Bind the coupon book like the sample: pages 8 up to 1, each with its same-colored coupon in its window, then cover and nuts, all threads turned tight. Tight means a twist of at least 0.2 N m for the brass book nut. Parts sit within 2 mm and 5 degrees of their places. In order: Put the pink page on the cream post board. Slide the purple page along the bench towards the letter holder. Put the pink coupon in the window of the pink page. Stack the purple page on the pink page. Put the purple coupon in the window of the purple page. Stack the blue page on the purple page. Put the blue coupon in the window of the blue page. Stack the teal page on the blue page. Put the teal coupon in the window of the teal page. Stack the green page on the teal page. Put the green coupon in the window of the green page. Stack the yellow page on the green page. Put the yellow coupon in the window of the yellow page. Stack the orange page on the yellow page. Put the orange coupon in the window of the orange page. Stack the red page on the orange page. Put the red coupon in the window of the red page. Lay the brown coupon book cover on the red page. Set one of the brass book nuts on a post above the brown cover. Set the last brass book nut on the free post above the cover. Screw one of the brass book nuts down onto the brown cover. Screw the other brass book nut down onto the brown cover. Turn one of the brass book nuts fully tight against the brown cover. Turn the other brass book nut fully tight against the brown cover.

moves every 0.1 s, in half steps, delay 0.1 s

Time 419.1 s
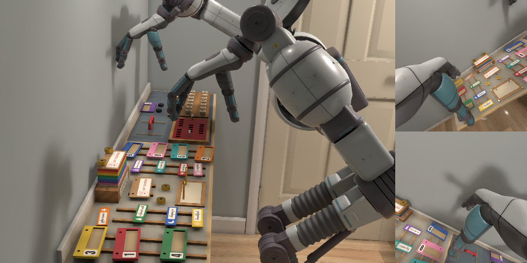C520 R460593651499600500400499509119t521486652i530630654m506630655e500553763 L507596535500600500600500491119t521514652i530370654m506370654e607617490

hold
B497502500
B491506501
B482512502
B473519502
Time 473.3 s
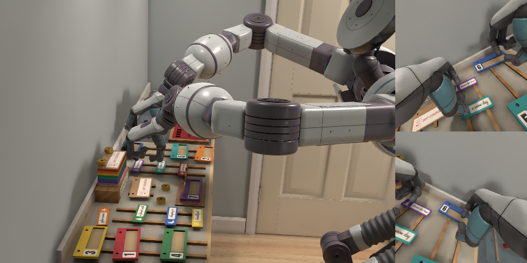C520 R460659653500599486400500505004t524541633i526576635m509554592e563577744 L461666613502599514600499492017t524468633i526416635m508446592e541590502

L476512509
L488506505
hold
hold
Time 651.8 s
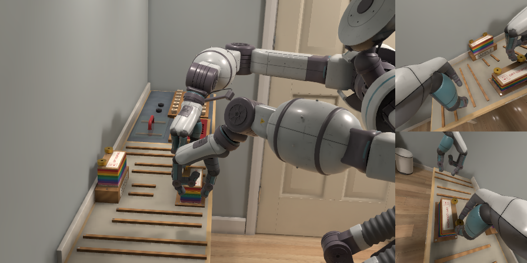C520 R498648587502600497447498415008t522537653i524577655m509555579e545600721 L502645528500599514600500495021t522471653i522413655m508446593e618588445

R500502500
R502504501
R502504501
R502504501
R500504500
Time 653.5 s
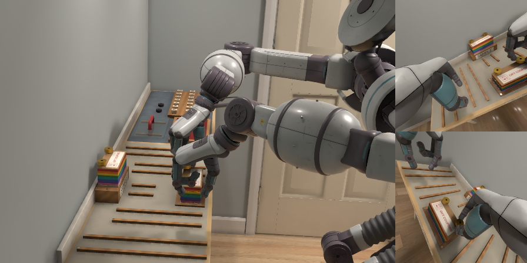C520 R498650587500600496415498447008t522537653i524577655m509555579e543599718 L502645528500599514600500495021t522471653i522413655m508446593e618588445

hold
hold
L503500515499508502500t500499500i500501500
L507502532499520506500
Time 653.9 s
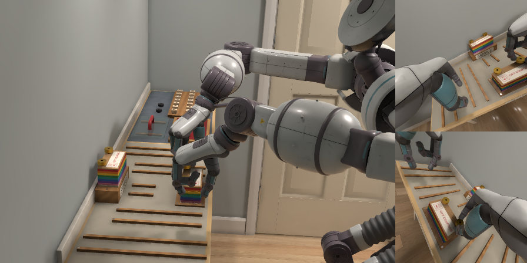C520 R498650587500600496415498447008t522537653i524577655m509555579e543599718 L502645529500599514600501492021t522471653i522414655m508446593e617588445

L512504544498534511500t500495499i500504499m500500498
L514504547499544513500t500498500i500502500m501500500
L511504548500550516500
L511504545503552515500t500496500i500504500m500500498
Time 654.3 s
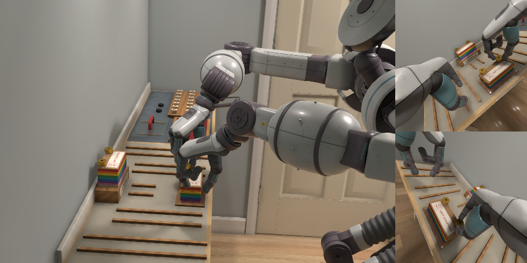C520 R498650587500600496415498447008t522537653i524577655m509555579e543599718 L504645539495599513592510463017t522468653i523416654m509446593e617588445

L512504544504552514500t500500501i500501500m499500500
L512506544505552515500t500498500i500502500
L512506546507552516500t500502500i500498500m500500502e484504504
L511506548508550514500e479502504
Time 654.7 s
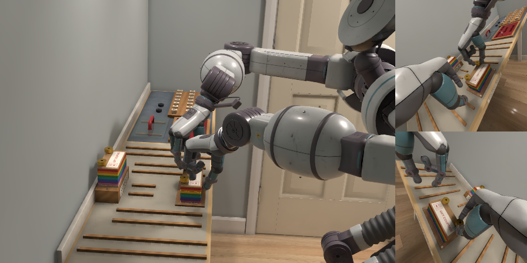C520 R498650587500600496415498447008t522537653i524577655m509555579e543599718 L507646550489598518570521431015t522466653i523417654m508446592e615588446

L510508547508540509500e473496507
Rt503510497i501490497 L510514543508528507500e475496507
L507532527505514503500e480500507
L503546511e485504505
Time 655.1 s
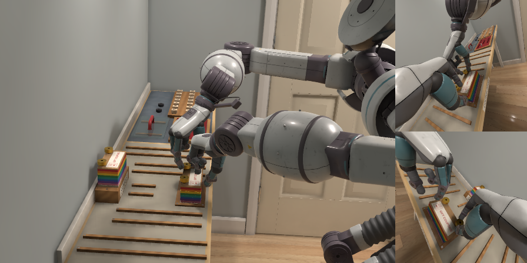C520 R498650587500600496415498447008t522537653i524577655m509555579e543599718 L508649558488596525552527419017t522468653i523416654m509446593e610587447

L501540503e492506502
L500526500e495508501
L500514500
hold
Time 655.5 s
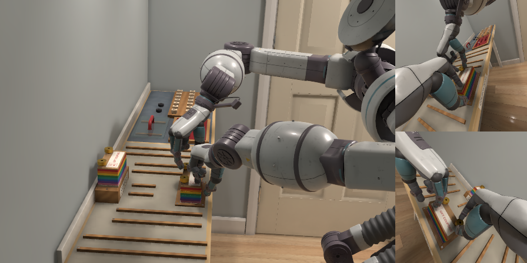C520 R498650587500600496415498447008t523537653i524577655m509555579e543599718 L509656559488596525552528419017t522468653i523416654m509446593e608588448

hold
Li500500501
hold
Li499500501
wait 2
Rt501509498i501491498m500500501
Rt500499500i500501500m500500502
Rt500495500i501505500m500500503
R500500500t496496500i505504500m500500504
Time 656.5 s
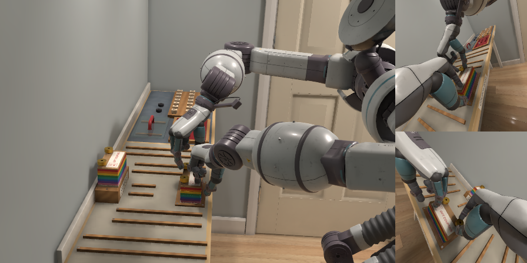C520 R498650587500600496415498447010t522536653i524578655m509555580e543599718 L509656559488596526552528419016t522468653i523417655m509446593e609589448

Rt489500500i510500500
Rt484505500i514495500m500500503
Rt485509500i513492500 Li500499499
Rt493509500i507492500m500500502
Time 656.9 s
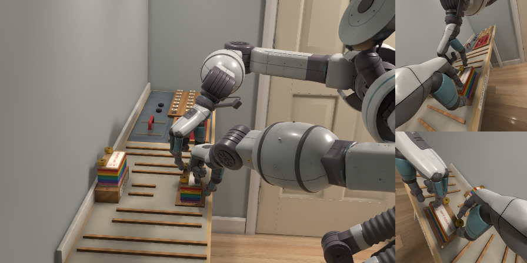C520 R498650587500600496415498447010t510536653i536578655m509555584e543599718 L509656559488596526552529419017t522468653i523416655m509446593e609589448

Rt502510499i500490498
Rt508511499i494489497
Rt510507500m500500501
Ri495493498
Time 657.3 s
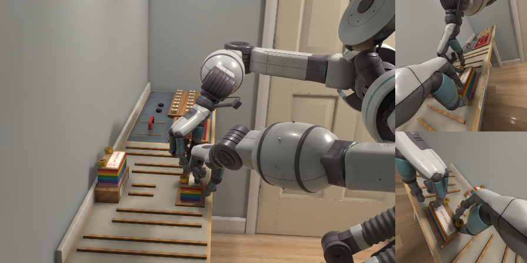C520 R498650587500600496415498447000t508545653i539570654m509555585e543599718 L509656559488596526552528419017t522468653i523416654m509446593e609589448

Rt509505499i495494498m500500501
Rt510505498i494494497 Li500500501
Rt511505498i493494497m500500501
Rt512506498i493493497
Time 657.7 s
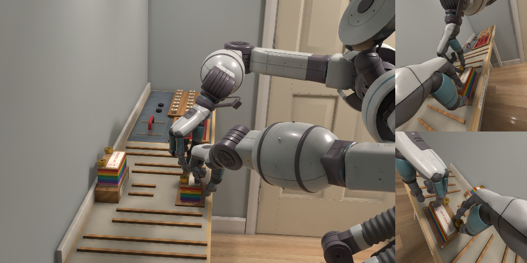C520 R498650587500600496415498447002t511542653i535573655m509555586e543599718 L509656559488596526552528419017t522468653i523416655m509446593e609589448

Rt513507498i493493497 Li499501500
Rt513509497i494491497 Li499501500
Rt511510497
Rt506500500i497500500
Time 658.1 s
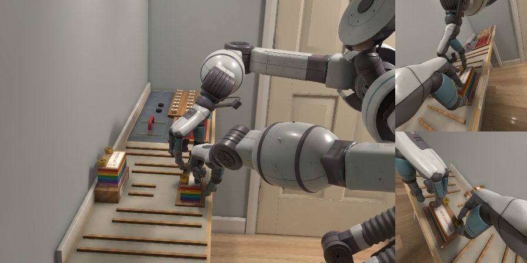C520 R498650587500600496415498447008t519537654i527576655m509555587e543599718 L509656559488596526552528419017t522468653i523416655m509446593e609589448

Rt503498500i498502500
Rt502496500i499504500
Rt499496499i501503499
Rt492498499i508501499
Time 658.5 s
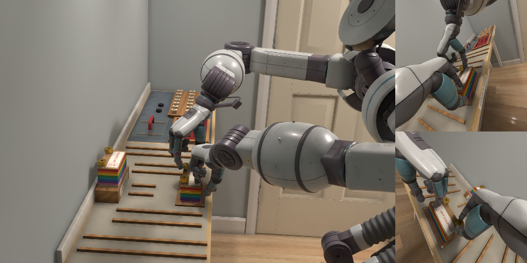C520 R498650587500600496415498447011t524535654i523579655m509555587e543599718 L509656559488596526552528419017t522468653i523416655m509446593e609589448

Rt485503500i514497500
Rt482508500i516493500
Rt488510500i511492500
Rt497510500i502491499
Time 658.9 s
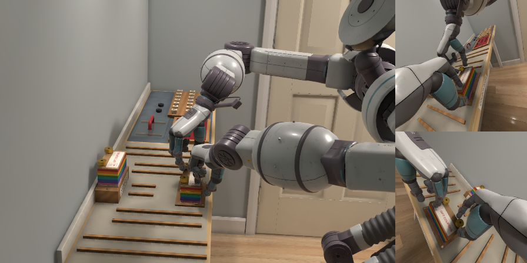C520 R498650587500600496415498447010t510536653i537578655m509555587e543599718 L509656559488596526552528419017t522468653i523416655m509446593e609589448

Rt506511499i496489498
Rt509511499i493488497
Rt509506500i495492498
Rt510505499i495493497
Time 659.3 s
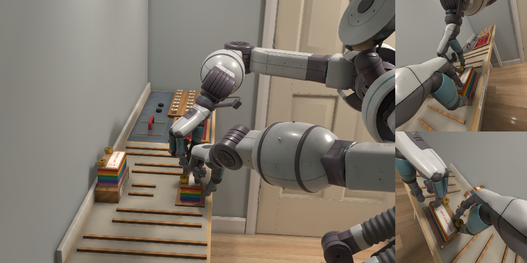C520 R498650587500600496415498447000t507544653i538570655m509555587e543599718 L509656559488596526552528419017t522468653i523416655m509446593e609589448

Rt510505499i494494497
Rt512505498i494494497
Rt513506498i493494497
Rt514507498i493493497
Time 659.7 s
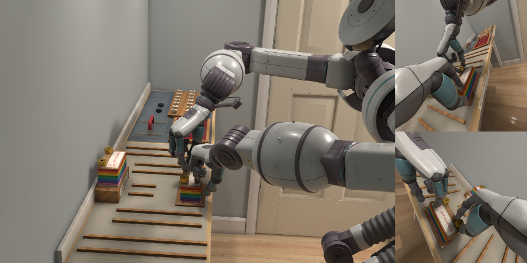C520 R498650587500600496415498447003t511541653i534573655m509555587e543599718 L509656559488596526552528419017t522468653i523416655m509446593e609589448

Rt513508497i492492496
Rt512510497i494490497
Rt510511497
Rt504499500i498501500
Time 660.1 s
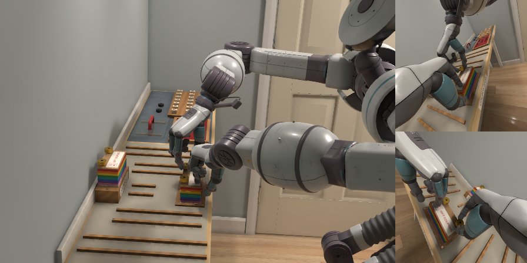C520 R498650587500600496415498447008t520537653i525577655m509555587e543599718 L509656559488596526552528419017t522468653i523416655m509446593e609589448

Rt502496500i499504500
hold
Rt495497499i505502499
Rt487501500i512498500
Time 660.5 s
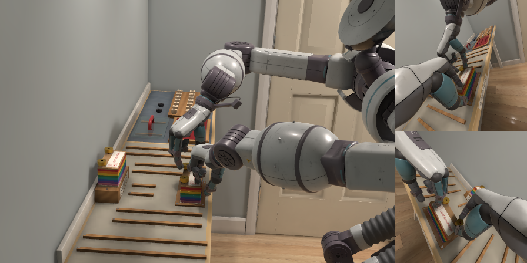C520 R498650587500600496415498447013t524534653i523580655m509555587e543599718 L509656559488596526552528419017t522468653i523416655m509446593e609589448

Rt482506500i516494500
Rt484509500i514492500
Rt493510500i506491499
Rt503511499i498490498
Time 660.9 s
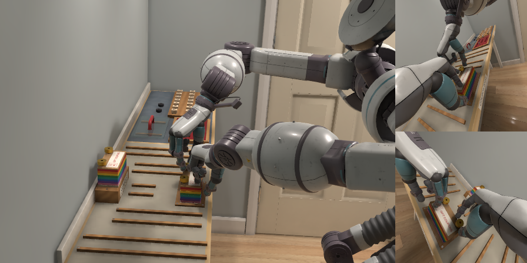C520 R498650587500600496415498447005t505539653i541574655m509555587e543599718 L509656559488596526552528419017t522468653i523416655m509446593e609589448

Rt509511499i494489497
Rt510507500i494492498
hold
Rt510506499i495493497
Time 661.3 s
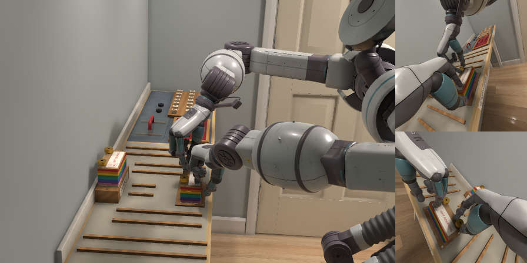C520 R498650587500600496415498447000t508544654i538571655m509555587e543599718 L509656559488596526552528419017t522468653i523416655m509446593e609589448

Rt511506498i494493497
Rt513505498i493494497
Rt514506498i492493497 Li500501499
Rt514508497i492492496
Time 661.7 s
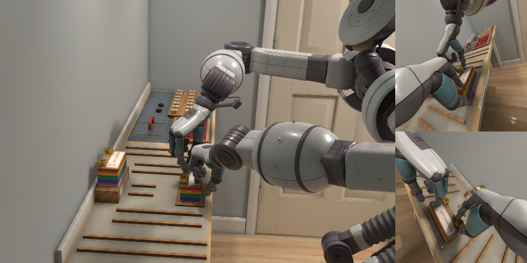C520 R498650587500600496415498447004t512540653i533574655m509555587e543599718 L509656559488596526552528419017t522468653i523416655m509446593e609589448

Rt513509497i494491496
Rt511511497i496490497
Rt505500500i497500500
Rt503497500i499503500
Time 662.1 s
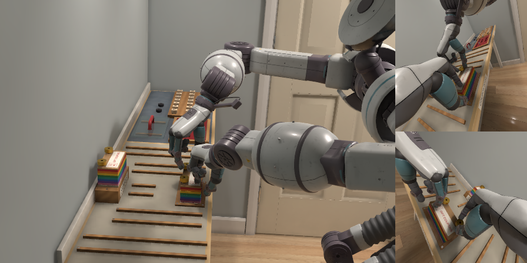C520 R498650587500600496415498447009t523537654i524577655m509555587e543599718 L509656559488596526552528419017t522468653i523416654m509446593e609589448

Rt501496500i499504500 Li500501500
Rt497497499i502503499
Rt490500500i509500500
Rt484505500i515496500 Li500501501
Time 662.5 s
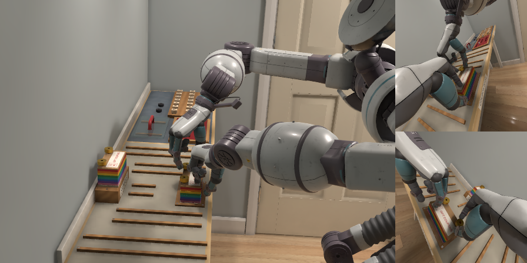C520 R498650587500600496415498447014t523533653i524581655m509555587e543599718 L509656559488596526552528419017t522468653i523416654m509446593e609589448

Rt483508500i516492500
Rt490509499i509491499
Rt499510499i501490498
Rt507511499i495489498
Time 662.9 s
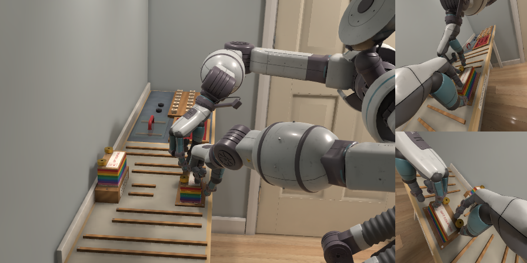C520 R498650587500600496415498447000t506543653i541571654m509555587e543599718 L509656559488596526552528419017t522468653i523416655m509446593e609589448

Rt509511499i494489497
R500502500t510506500i495493498
Ri495493497
Rt511505499i494494497
Rt512505498i493494497
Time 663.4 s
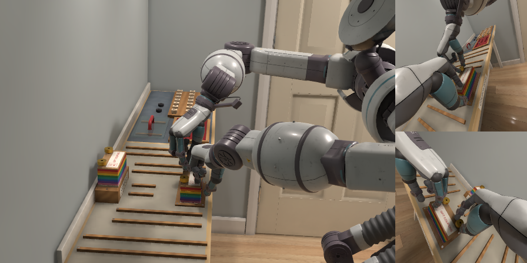C520 R498650587500600496415498447000t508543653i537571655m509555587e543599718 L509656559488596526552528419017t522468653i523416655m509446593e609589448

Rt513506498i492494497 Li500501499
Rt514507498i492493497
Rt513509498i493491497
Rt512510497i495490497
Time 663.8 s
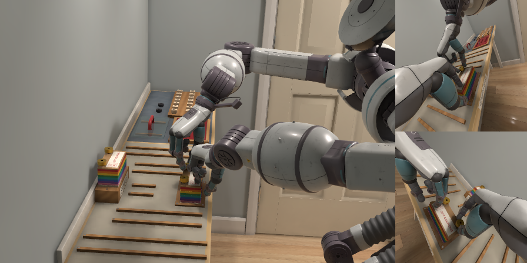C520 R498650587500600496415498447008t517538654i529577655m509555587e543599718 L509656559488596526552528419017t522468653i523416654m509446593e609589448

hold
Rt502498499i498501499
Rt500495500i499504500
Rt498495500i500504500
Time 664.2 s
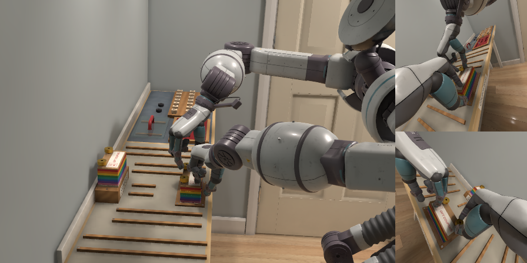C520 R498650588500600496415498447009t525537654i523578655m509555587e543599718 L509656559488596526552528419017t522468653i523416654m509446593e609589448

Rt493498500i506502500
Rt486503500i513498500 Li500502500
Rt482508500i516493500 Li500502501
Rt486509500i512491500
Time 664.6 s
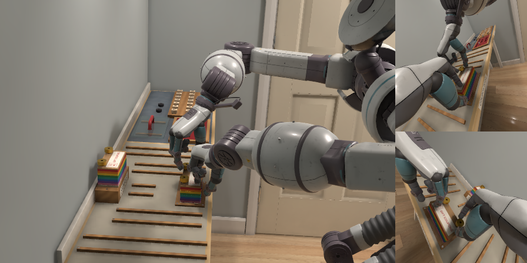C520 R498650587500600496415498447013t515534654i532580655m509555587e543599718 L509656559488596526552528419017t522468653i523416654m509446593e609589448

Rt495510499i504491499
Rt505511499i497490498
Rt509511499i494489497
Rt510506500i495492498
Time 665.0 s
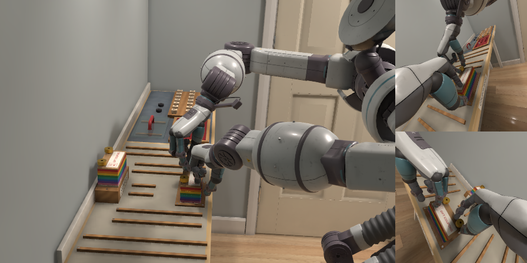C520 R498650587500600496415498447000t507545653i539570654m509555587e543599718 L509656559488596526552529419017t522468653i523416655m509446593e609589448

Ri495494498 Li500501499
Rt510505499i495494497
Rt511505498i494494497
Rt512506498i493494497
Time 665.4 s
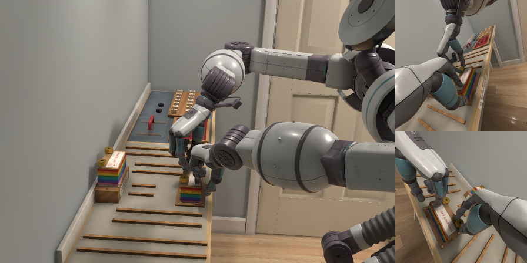C520 R498650587500600496415498447001t510543654i536572655m509555587e543599718 L509656559488596526552529419017t522468653i523416655m509446593e609589448

Rt513506498i493493497
Rt513508497i493492496
Rt512509497i495491497
Rt510511497i497490497
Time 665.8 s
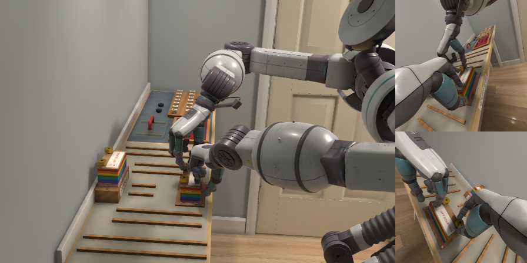C520 R498650587500600496415498447007t517538654i528576655m509555587e543599718 L509656559488596526552528419017t522468653i523416655m509446593e609589448

Rt505499500i498501500
Rt503496500i499503500
Rt501495500i499504500
Rt496497499i503502499
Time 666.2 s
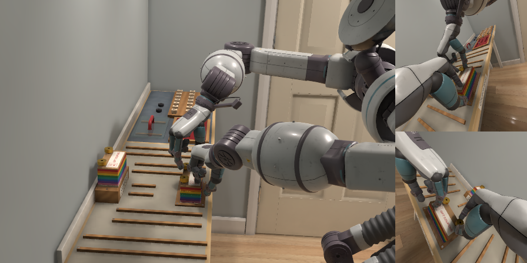C520 R498650587500600496415498447010t524536654i524579655m509555587e543599718 L509656559488596526552528419017t522468653i523416655m509446593e609589448

Rt488500499i510499499
Rt482506500i515495500
Rt483509500i515492500
Rt492510500i508491500
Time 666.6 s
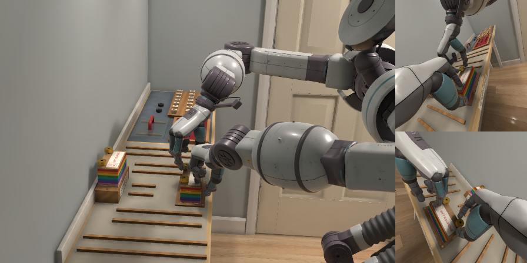C520 R498650587500600496415498447012t514534653i533579655m509555587e543599718 L509656559488596526552528419017t522468653i523416655m509446593e609589448

Rt502510499i500490498
Rt508511499i494489497
Rt510507500i494492498
hold
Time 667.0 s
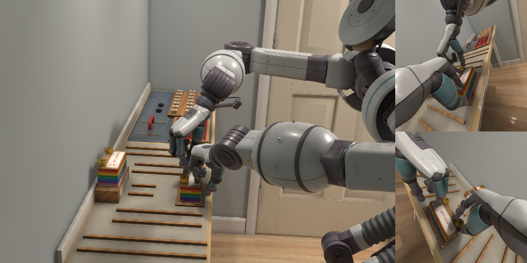C520 R498650587500600496415498447000t507544653i540570654m509555587e543599718 L509656559488596526552528419017t522468653i523416655m509446593e609589448

Rt510505499i495493497
Rt511505499i494494497
Rt512505498i493494497
Rt513506498i492493497 Li500502500
